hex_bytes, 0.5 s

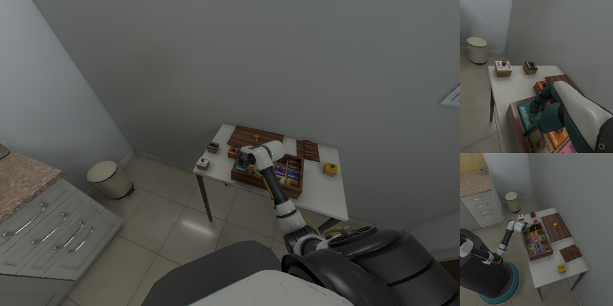R 60 597 474, -21 98 -3, -40 -6 92, 9, tips 15 34 124, 24 58 125, 6 59 125, -10 43 56, -22 42 51. Base. Camera 699, 0 74 68, 100 0 0

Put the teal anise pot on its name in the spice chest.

7DA7F08A3800800800FFF800800800800800800800800800800800800800800800800800800
